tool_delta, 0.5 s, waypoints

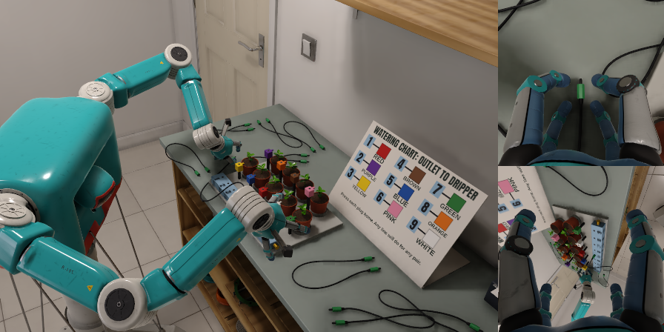R 61 754 796, 29 76 58, -94 12 31, 126, tips 0 -73 123, 72 0 123, 0 72 123, -72 0 123. L -68 962 1399, 34 72 60, 86 -49 11, 40, tips 0 27 123, 27 0 123, 0 -27 123, -26 0 123. Base. Camera 1003, 0 59 81, 100 0 0

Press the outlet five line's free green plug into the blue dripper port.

R500500500t500500500i500500500m500500500r500500500 L495497509501501499481t500491499i491500499m500509499r510500499 B500500500
